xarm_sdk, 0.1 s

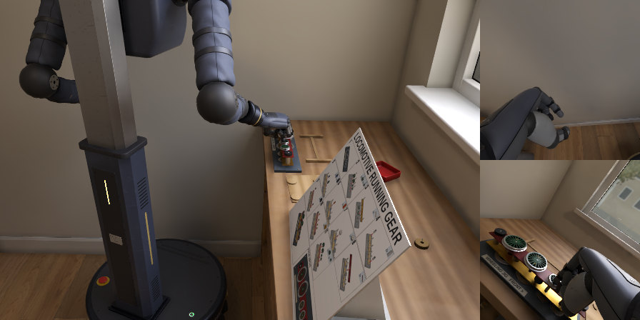R 265 -381 832, 30 -23 -93, 56 -75 36, 0, tips 21 44 80, 17 49 125, 6 44 74, -10 40 66, -22 39 60. L 201 319 748, 0 -1 -100, -70 -72 0, 10, tips 15 -29 124, 15 -64 126, 6 -44 74, -10 -40 66, -22 -39 59. Base. Camera -894 -719 1418, 80 34 -49, 40 -92 1
right.set_servo_cartesian([265.3, -380.8, 831.8, 158.5, -5.6, 38.8])
right.set_gripper_position(0)
right.move_thumb(20.6, 44.5, 80.1)
right.move_index(16.9, 49.5, 125.0)
right.move_middle(6.1, 43.6, 74.5)
right.move_ring(-10.2, 40.2, 66.5)
right.move_little(-22.1, 38.9, 59.7)
left.set_servo_cartesian([201.0, 319.4, 748.1, 179.8, -0.4, -44.2])
left.set_gripper_position(89)
left.move_thumb(14.8, -29.0, 124.1)
left.move_index(15.0, -64.2, 125.6)
left.move_middle(6.0, -43.7, 74.5)
left.move_ring(-10.0, -40.3, 66.0)
left.move_little(-21.6, -38.8, 59.5)
base.move(0.0, 0.0, 0.0)

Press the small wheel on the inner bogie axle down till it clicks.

right.set_servo_cartesian([266.3, -384.1, 821.6, 160.5, -5.2, 38.7])
right.move_thumb(20.5, 44.6, 80.2)
right.move_index(16.1, 51.1, 125.5)
right.move_middle(5.8, 43.4, 74.5)
right.move_ring(-10.2, 40.2, 66.4)
right.move_little(-22.0, 39.0, 59.7)
left.set_servo_cartesian([203.5, 316.8, 749.2, 179.8, -0.1, -44.2])
left.move_thumb(14.8, -28.5, 124.2)
left.move_index(15.2, -63.9, 124.7)
left.move_middle(5.9, -43.7, 73.7)
left.move_ring(-10.0, -40.3, 66.1)
left.move_little(-21.3, -39.1, 59.0)
